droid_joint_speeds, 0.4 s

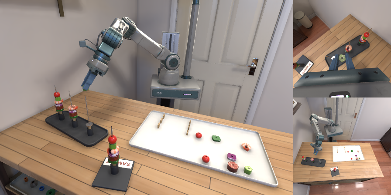R joints 70 54 75 83 -86 68 -108, 624 -382 212, 31 -48 -82, -84 -55 0, 21. Torso joints 546. Camera 1259 -88 471, -90 -5 -42, -7 100 3

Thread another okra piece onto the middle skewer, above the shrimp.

[0.04, 0.03, -0.03, -0.18, 0.05, 0.01, -0.15, 0.82, -0.003]
